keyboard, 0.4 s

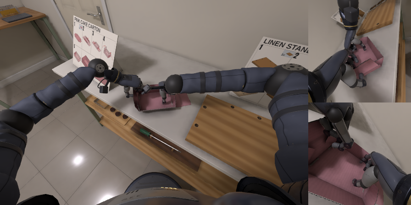R 45 501 420, -1 100 0, -14 0 99, 39, tips 14 12 124, 15 89 126, 6 43 73, -10 41 65, -22 39 59. L -80 463 399, 18 98 3, -97 18 -15, 24, tips 17 -20 106, 16 -73 108, 6 -44 74, -10 -41 66, -22 -39 60. Base. Head -4 53. Camera 517, 0 79 61, 100 0 0

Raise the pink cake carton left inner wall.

R> z11 L> d18 r2 w3 k2 j9 x1
